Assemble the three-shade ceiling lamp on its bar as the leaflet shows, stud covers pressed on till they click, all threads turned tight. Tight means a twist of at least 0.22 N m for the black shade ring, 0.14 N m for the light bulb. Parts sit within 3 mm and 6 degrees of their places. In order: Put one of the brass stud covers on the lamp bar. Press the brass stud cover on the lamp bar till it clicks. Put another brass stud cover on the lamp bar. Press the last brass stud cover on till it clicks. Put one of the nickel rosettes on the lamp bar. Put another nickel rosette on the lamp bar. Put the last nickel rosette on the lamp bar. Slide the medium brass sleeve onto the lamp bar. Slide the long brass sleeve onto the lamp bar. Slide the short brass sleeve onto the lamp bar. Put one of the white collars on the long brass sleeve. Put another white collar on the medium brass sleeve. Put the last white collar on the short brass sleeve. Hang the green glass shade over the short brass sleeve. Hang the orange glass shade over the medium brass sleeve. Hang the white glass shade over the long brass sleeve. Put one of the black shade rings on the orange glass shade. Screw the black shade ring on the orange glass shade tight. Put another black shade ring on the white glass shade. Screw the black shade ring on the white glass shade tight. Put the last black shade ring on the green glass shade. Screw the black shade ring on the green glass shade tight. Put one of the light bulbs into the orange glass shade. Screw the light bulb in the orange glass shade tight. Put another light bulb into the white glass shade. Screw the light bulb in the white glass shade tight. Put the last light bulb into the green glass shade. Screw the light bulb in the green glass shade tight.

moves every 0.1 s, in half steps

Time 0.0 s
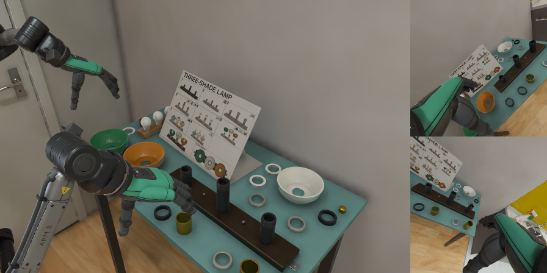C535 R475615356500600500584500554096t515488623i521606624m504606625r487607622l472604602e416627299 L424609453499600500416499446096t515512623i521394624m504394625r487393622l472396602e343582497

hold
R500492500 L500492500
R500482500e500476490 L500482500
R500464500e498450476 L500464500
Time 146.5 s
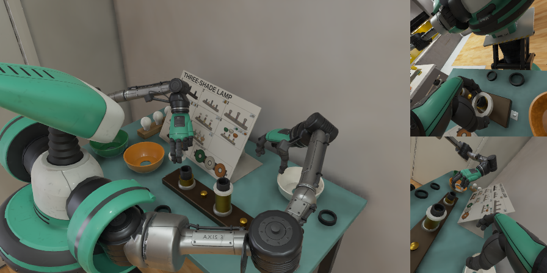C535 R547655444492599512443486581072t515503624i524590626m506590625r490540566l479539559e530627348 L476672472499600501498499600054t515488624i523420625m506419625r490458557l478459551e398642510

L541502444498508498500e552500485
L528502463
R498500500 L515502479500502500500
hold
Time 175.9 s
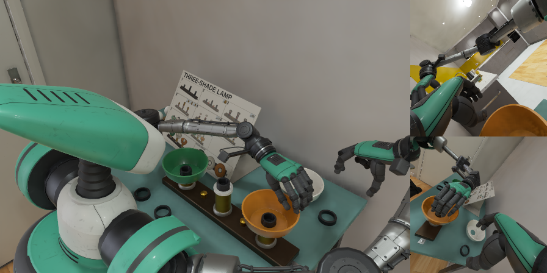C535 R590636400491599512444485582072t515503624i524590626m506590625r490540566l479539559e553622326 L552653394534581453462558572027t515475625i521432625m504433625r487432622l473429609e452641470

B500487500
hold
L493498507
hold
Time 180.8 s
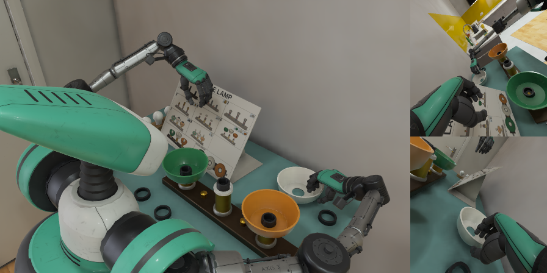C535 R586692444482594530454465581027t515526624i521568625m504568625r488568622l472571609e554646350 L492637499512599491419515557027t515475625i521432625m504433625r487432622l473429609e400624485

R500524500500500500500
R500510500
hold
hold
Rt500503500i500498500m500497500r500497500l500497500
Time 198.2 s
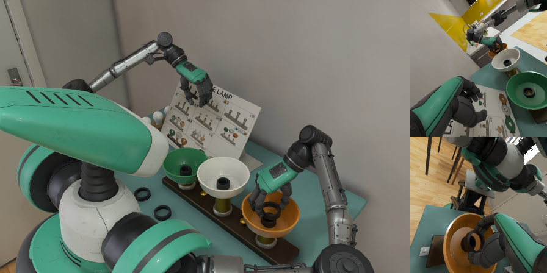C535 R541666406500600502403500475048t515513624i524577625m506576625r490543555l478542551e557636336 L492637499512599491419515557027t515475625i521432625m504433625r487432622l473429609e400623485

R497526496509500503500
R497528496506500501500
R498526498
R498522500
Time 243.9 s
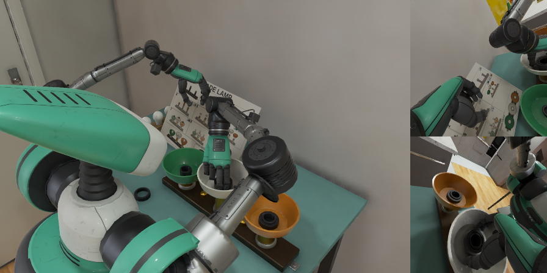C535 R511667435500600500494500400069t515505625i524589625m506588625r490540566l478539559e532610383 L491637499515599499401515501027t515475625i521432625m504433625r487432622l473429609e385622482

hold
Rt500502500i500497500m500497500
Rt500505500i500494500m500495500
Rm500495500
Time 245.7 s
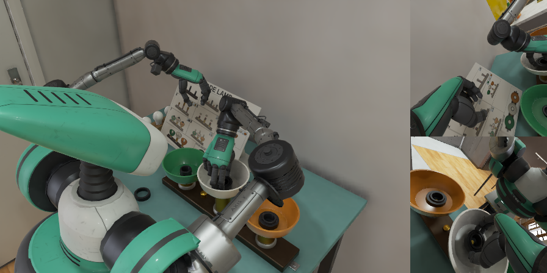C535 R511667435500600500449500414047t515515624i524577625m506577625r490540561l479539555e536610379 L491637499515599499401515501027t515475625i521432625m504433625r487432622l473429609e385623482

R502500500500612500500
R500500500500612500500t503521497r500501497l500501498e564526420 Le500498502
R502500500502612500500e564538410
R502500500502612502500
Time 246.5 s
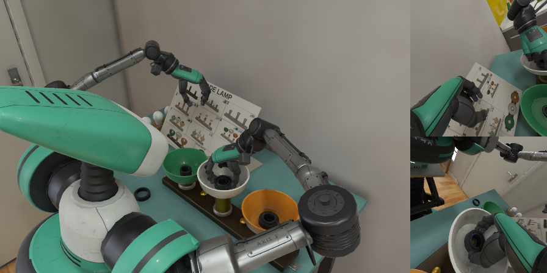C535 R511667436500600499413500550047t515515624i524577625m506577625r490542557l478541551e552610346 L491637499515599499401515501027t515475625i521432625m504433625r487432622l473429609e385623482

R502500498502606500500e477428437
R502502498502600500500
R500500498500594500500e432386483
R498500498500588498500
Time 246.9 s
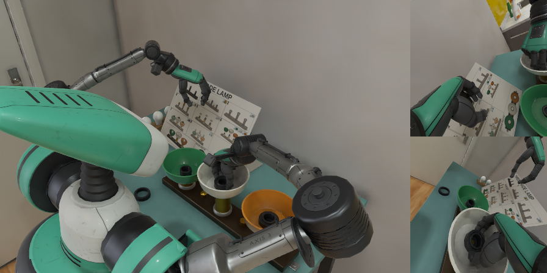C535 R512667436499600500467500594047t515515624i524577625m506577625r490542556l478542551e545593337 L492637499515599499401515501027t515475625i521432625m504433625r487432622l473429609e385623482

R498500498500584498500e357354530
R500500498500582498500e329370543
R502500498499580496500t504521496m499490498r500501500e359416540
R502502498499582496500e416462534
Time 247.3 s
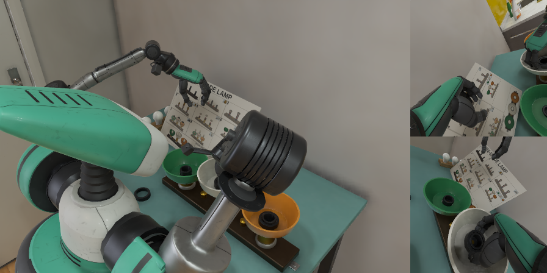C535 R511667436499600500524500597047t514514624i524577625m506577625r490542556l478542551e517570344 L491637499515599499401515501027t515475625i521432625m504433625r487432622l473429609e385623482

R502502498500592498500e470494539
R502500498500604498500e503512554
R500500500500610498500e524532571
R498500500500612498500e534548584
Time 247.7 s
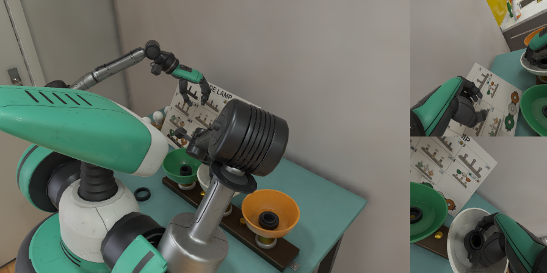C535 R512667436499600501581500559047t516514624i524577625m505576625r490543556l478542551e515571354 L492636499515599499401515501027t515475625i521432625m504433625r487432622l473429609e385623482

R498500500498610498500e539564591
R498500502498610498500e538574593
R498502502498610498500
R498502500498612498500
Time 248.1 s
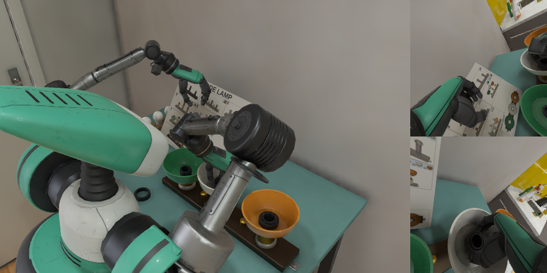C535 R512667436500600501599500486047t515514624i524576625m505576625r490543556l478542551e522583371 L492637499514599499401514501027t515475625i521432625m504433625r487432622l473429609e385623482

R498500500498612500500
R498500502500608500500e499550553
R500502502500602500500
R500502502498592500500e461506533
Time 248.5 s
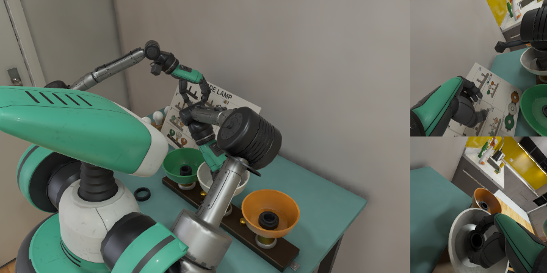C535 R512668435500600501562500422047t515515624i524577625m505577625r490543556l478542551e520592381 L492637499514599499401514501027t515475625i521432625m504433625r487432622l473429609e385623482

R500500502498564500500e440478520
hold
hold
hold
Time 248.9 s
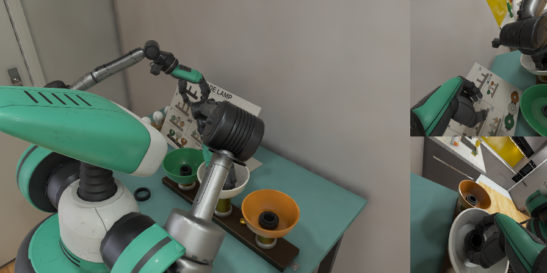C535 R511668435500600500537499407047t516515624i524577625m505577625r490543556l478542551e513589383 L491637499515599499401515501027t515475625i521432625m504433625r487432622l473429609e385623482

Rt501517497i499490498m501491498
R500498502t500507499i500496499m500496499
Rt501500500i500501500m500501500
R500498502502490500500t500499500i500501500e508502499 L500500500
R500500502500454500500t500498500i500501500m500501500e533510489
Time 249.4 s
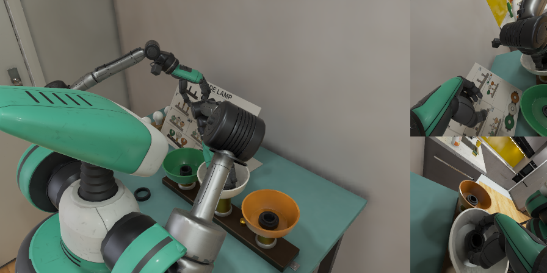C535 R512667436500600500539500408050t516514624i524579625m505579625r490543556l478542551e513589383 L491637499515599499401515501027t515475625i521432625m504433625r487432622l473429609e385623482

R500500500500416500500t500498500i500502500m500501500e551512477
R502500500500394500500t500496500i500504500m500504500
R502498500502390500500t500492500i500509500m501511500r500499502l500499501
R500498500500390500500m501509500r500498506l501498505
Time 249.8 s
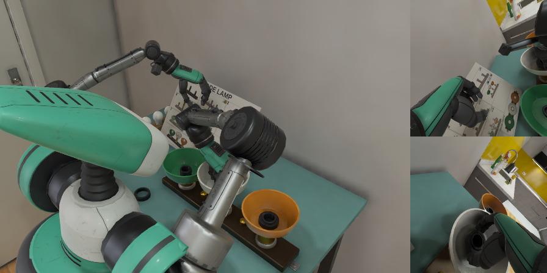C535 R512668436500600500588500452059t516509624i524584625m505584625r490543556l478542551e522589377 L492637499515599499401515501027t515475625i521432625m504433625r487432622l473429609e385623482

R498498498500390500500t499495500r500499505l501497505e535478440
R500500498500390500500r500497504l501498505
R500500498500390500500r500498504l500500503e550494423
R500500498500390502500l500501503
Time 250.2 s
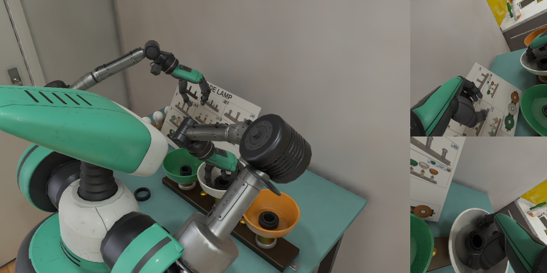C535 R512667436500600500596500527070t515504624i524589625m506589625r490539563l478539557e530586363 L491637499515599499401515501027t515475625i521432625m504433625r487432622l473429609e385623482

R502500498500392502500l500500502e562520409
R502500498500392502500t500501500r500501501
R502502498500392502500r500501501e558544411
R502502500502396502500r500501501l501500501
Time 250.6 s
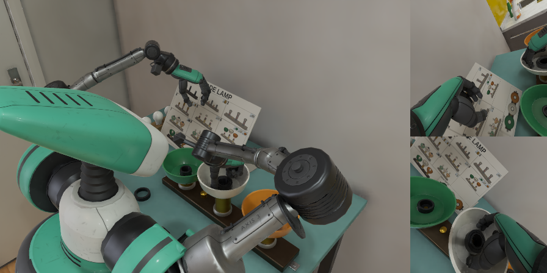C535 R511667436500600499550501587069t515505624i524589625m506589625r490540565l478539559e542592345 L492637499515599499401515501027t515475625i521432625m504433625r487432622l473429609e385623482

R502500500502400502500
R502500500500406502500r500500501
R502500502500410502500
R500500502500412502500e539592493
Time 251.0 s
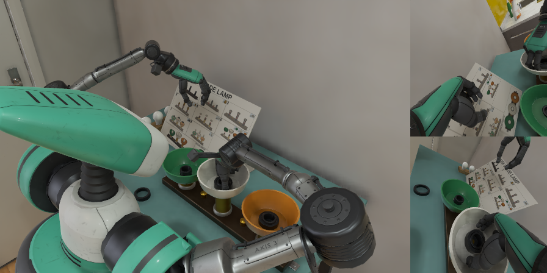C535 R512667435501600500485500599069t515505624i524589625m506589625r490540566l479539560e550604336 L492637499515599499401515501027t515475625i521432625m504433625r487432622l473429609e385623482

R500500502501408504500e539614514
R504504499499402504500 Le498496498
R504504499498396502500
R500496500498392502500
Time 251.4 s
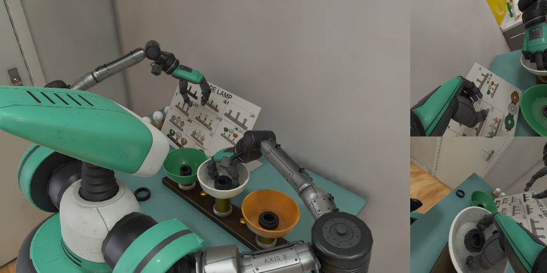C535 R512667436501600500426501567069t515505624i524589625m506589625r490540566l479539560e555621341 L492636499515599500401515501027t515475625i521432625m504433625r487432622l473429609e385622482

R496502499498388502500
R496500501498388502500
R498500502498388502500e468514601
R500500500498390500500e459496598
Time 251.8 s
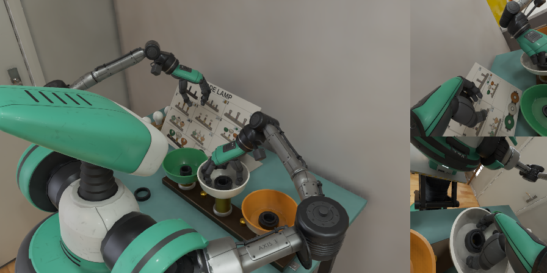C535 R512668436500600500400500496069t515505624i524589625m506589625r490540566l479539560e552627360 L492637499514599499401514501027t515475625i521432625m504433625r487432622l473429609e385623482

R500498500500390500500e453488595
R498498498500388498500
R498500498498388498500e446476576
R498500500498390498500e443448562
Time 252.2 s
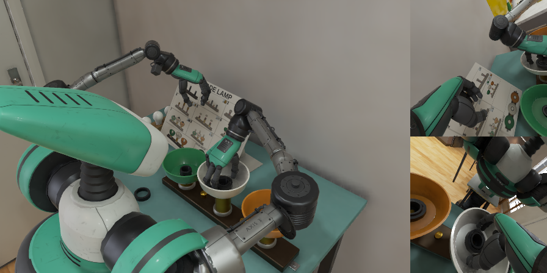C535 R512668435499600501432500427069t515505624i524589625m506589625r490540566l479539560e543625376 L492637499514599499401514501027t515475625i521432625m504433625r487432622l473429609e385623482

R500498500499390496500e439414547
R500498498499396496500e440412532 Le500498498
R502496498498432498500
R502500498498472498500e481478509
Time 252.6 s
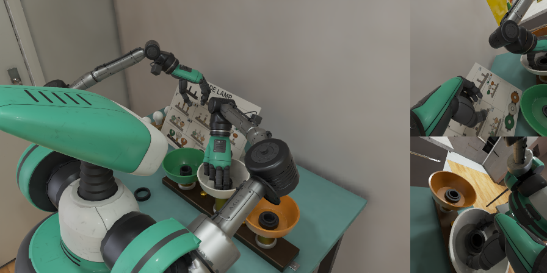C535 R512668435500600500491500400069t515505624i524589625m506589625r490540566l479539560e533611383 L491637499515599499401515501027t515475625i521432625m504433625r487432622l473429609e385622482

hold
hold
Rt500504500i500496500m500497500
R498498500t500506500i500494500m500495500
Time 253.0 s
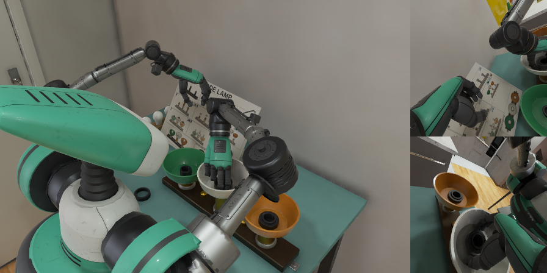C535 R512668435500600499494499400068t515506624i524588625m506589625r490540566l479539560e532610383 L492637499514599499401514501027t515475625i521432625m504433625r487432622l473429609e385622482

Rt500506500i500494500
Rt500505500i500494500m500495500
Rt500504500i500495500m500495500
Rt500504500i500495500m500495500
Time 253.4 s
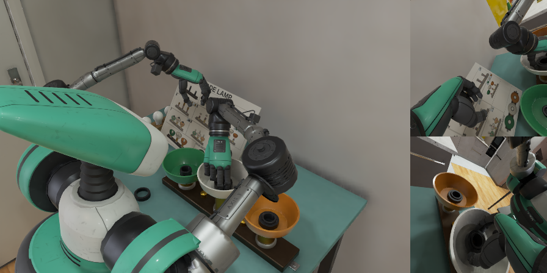C535 R512668436500600500493500400055t515512624i524581625m506583625r490540566l479539560e532610383 L491637499515599499401515501027t515475625i521432625m504433625r487432622l473429609e385622482

Rt500504500i500495500m500495500
Rt500499500i499500500m500495500
Rt500501500m500499500
Rt500509500i499496500m500497499r500500499l500500499
Rt501517498i500492499m500494498r500500497l500500497
Rt501521497i500489499m500491498
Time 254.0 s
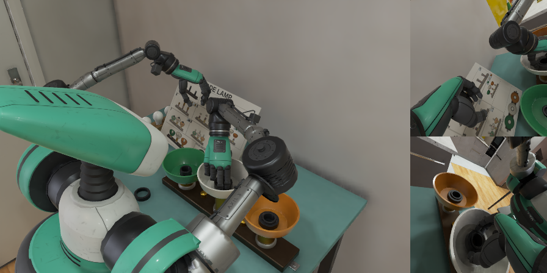C535 R512668436500600500493500400049t515514625i523578625m506579625r490540565l479539559e532610383 L492637499515599499401515501027t515475625i521432625m504433625r487432622l473429609e385622482

R500500500500508500500m500491498r500500497l501500497
R500500498500544500500t501521496i499488498m500489497r500500497l501501498
R500500498502582500500l501501498e524504476
R500500500500604500500r500500497l500500498
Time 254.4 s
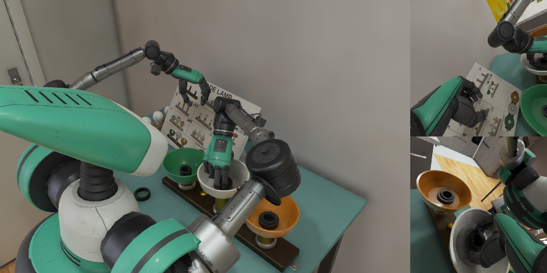C535 R512668435501600500474500403048t515515624i524577625m506578625r490540562l479540556e534611381 L491637499515599499401515501027t515475625i521432625m504433625r487432622l473429609e385623482

R500500500500610500500e542498448
R500500500500612502500r500501497l500500498
R500500500502612500500e562524421 Le498494498
R500500500502610500500m500489498r500501498l500501498e564540410
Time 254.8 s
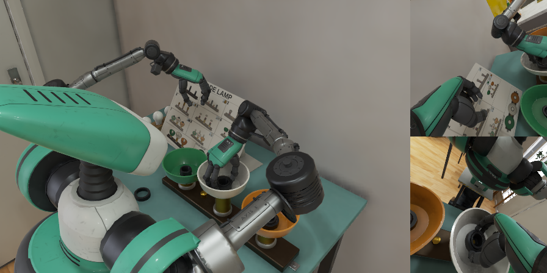C535 R512668435501600499410501457048t515515624i524577625m506578625r490540558l479540553e544612369 L491637499515599499401515501027t515475625i521432625m504433625r487432622l473429609e385622481

R500500502502610500500
R500500502502612500500
R502500502502612500500r500501499l500501499
R502500500502612500500e510464411
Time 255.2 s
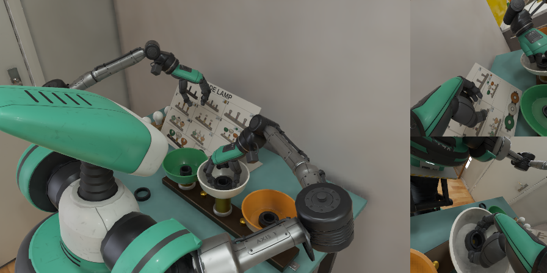C535 R512668435501600499406501533048t516515624i524577625m507578625r490541557l478541552e552614350 L491636499515599499401515501027t515475625i521432625m504433625r487432622l473429609e385622481

R502500502502610500500
R502500502502604500500t502521496r499501499e480428439
R502500500500600500500
R502500500500594500500e438388482
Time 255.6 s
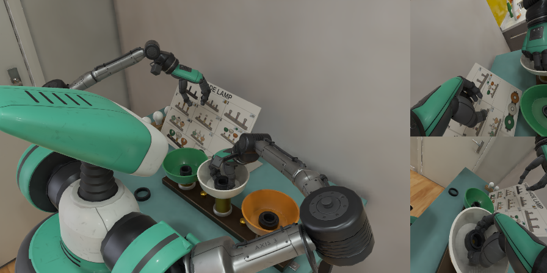C535 R512668436500600500452500588048t517515624i524577625m507578625r490542556l478542551e549600338 L491636499515599499401515501027t515475625i521432625m504433625r487432622l473429609e385622481

R500500500500586498500
R500500500500582498500
R502500500500582498500
R502500500500580500500e406430534
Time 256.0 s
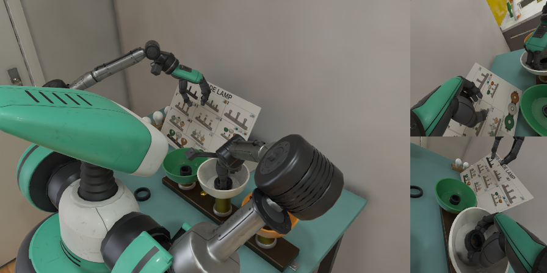C535 R511668436500600500509500600048t517515624i524577625m507578625r490542556l478542551e528576341 L491637499514599499401515501027t515475625i521432625m504433625r487432622l473429609e385622482

R502500500498582500500e459478533
R502500500500592500500e501510542
R502500500500604500500e514524562
R500500502500610500500e523540579
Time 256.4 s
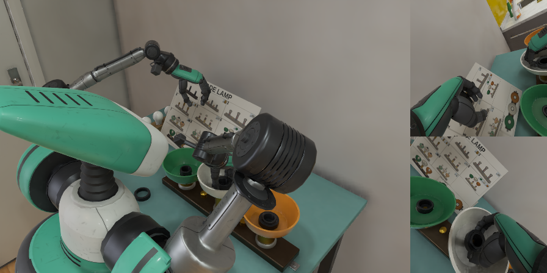C535 R512668436500600500558500581048t517515624i524577625m507577625r490542556l478542551e525575350 L491637499515599499401515501027t515475625i521432625m504433625r487432622l473429609e385622482

R500500502500612500500t499522496m499491498r500501500e519550590
R500500500500612500500e517560592
R500500500498612500500e499552589
R500500500498612500500
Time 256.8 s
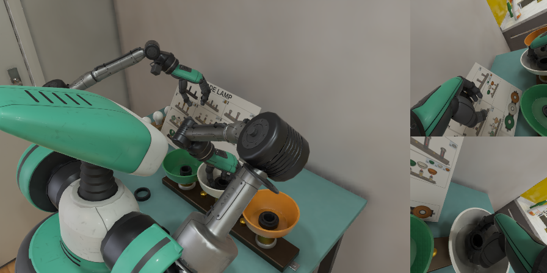C535 R512668436500600501600500507048t515514624i524576625m506577625r490543556l478542551e527586367 L491637499515599499401515501027t515475625i521432625m504433625r487432622l473429609e385622481

R500500500498610500500
R500500498500610500500e469526558
R500500498500610502500
R500500500500604502500e482524537
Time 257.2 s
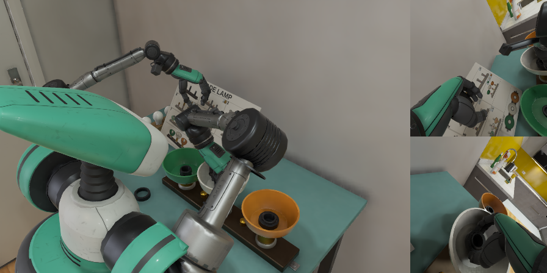C535 R512668436501600501582500443048t515515624i524577625m506578625r490543556l478542551e522591379 L491637499515599499401515501027t515475625i521432625m504433625r487432622l473429609e385622482

R498500498498594502500e446490529
R498500500500566500500e434472519
R498498500502532500500
Rt503522496i498490499
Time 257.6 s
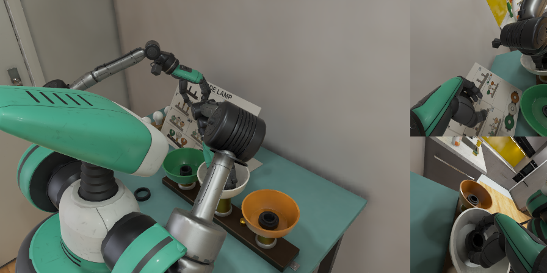C535 R512668436500600500538500408047t514515624i524577625m506578625r490543556l478542551e513589383 L492637499514599499401514501027t515475625i521432625m504433625r487432622l473429609e385622482

hold
Rt502519497
Rt501509499i500495499m500496499
R498498500t500499500i501500500m501500500
R498498500500498500500i501501500m500501500
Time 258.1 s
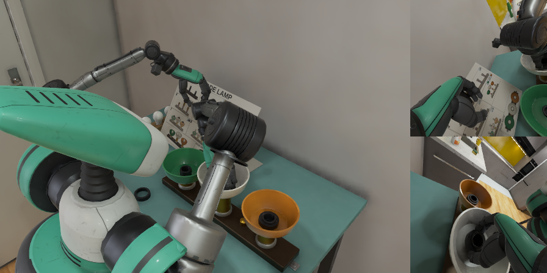C535 R512668436500600501537501407049t515515624i524578625m506578626r490543556l478542551e513589383 L492637499515599499401515501027t515475625i521432625m504433625r487432622l473429609e385622482

R500498500500496500500t500498500i500501500m500502500
R500498500500466500500t500498500i500502500m500502500e523506492
R500500500500426500500t499496500i500504500m500504500e550514482
R500500500500400500500t499492500i500510500m500508500r500498503l501498502
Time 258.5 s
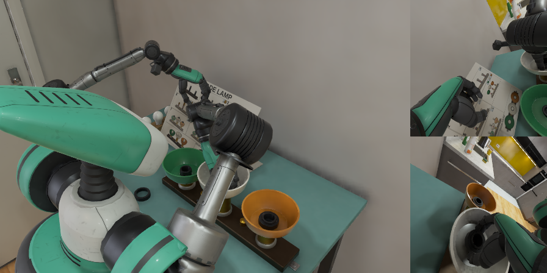C535 R512668436500600500559500419055t515512624i524581625m506582626r490543556l478542551e518590381 L491637499515599499401515501027t515475625i521432625m504433625r487432622l473429609e385622481

R502500500500392500500i499508500r500498506l500499503
R500498498500390500500r500499504l501498506
R500498498500390500500r500500503
R500498500500390500500r500500502l500500503e541484432
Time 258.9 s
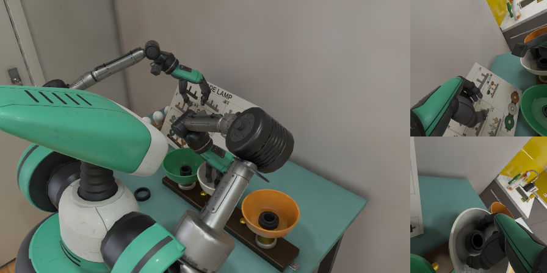C535 R512668436499600500598500483069t515505624i523589625m506589626r490541561l479539557e525587372 L491637499515599499401515501027t515475625i521432625m504433625r487432622l473429609e385622481

R500500500500390500500r500500502l500500502
R500500498500390502500r500500502l500500502e557502416
R500500498500392502500r500500502
R502500498502392502500r500500502e564528408
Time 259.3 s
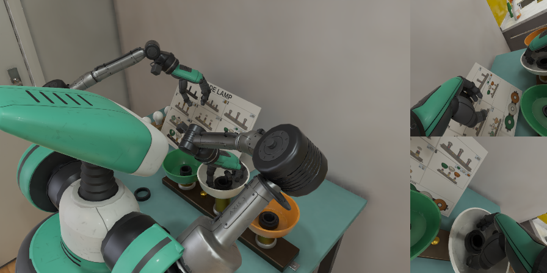C535 R512668436500600499582501557069t514505624i523589625m506589626r490541564l478539559e535587356 L492636499515599499401515501027t515475625i521432625m504433625r487432622l473429609e385622482

R502500498502390502500
R502500500500394502500r500499501
R502502500500400502500r500499501e544554436
R502502502500406502500
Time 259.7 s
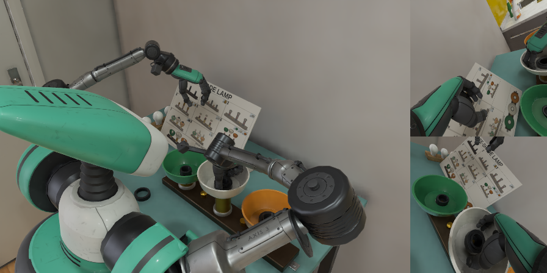C535 R512668436501600499522501598069t514505624i523589625m506589626r490540566l478539559e546596340 L492637499515599499401515501027t515475625i521432625m504433625r487432622l473429609e385622481

R502500502500410502500
R502498502500412502500e540588487
R502500500501408504500e543618505
R504504499499404504500
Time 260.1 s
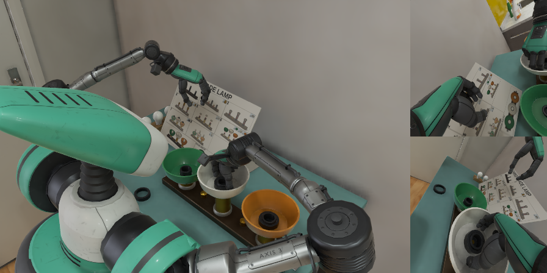C535 R512668436502600500459501591069t515505624i523589625m506589626r490540566l478539559e554613337 L491637499515599499401515501027t515475625i521432625m504433625r487432622l473429609e385622482

R502502500499398504500
R498500500498392502500
R498500500498390502500
R498500500498390502500e481528594
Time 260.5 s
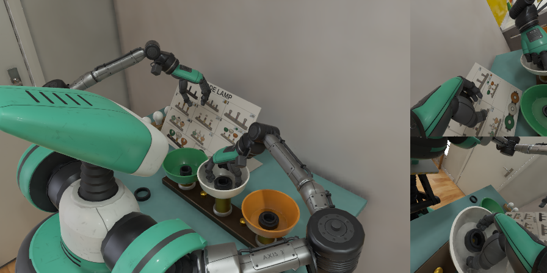C535 R512668436502600500408501540069t515504624i523589625m506589626r490540566l478539559e555625348 L492637499515599499401515501027t515475625i521432625m504433625r487432622l473429609e385622482

R498500500498388502500
R498500500498388500500e462504600
R498500500496390501500e455488593
R498498500498390500500
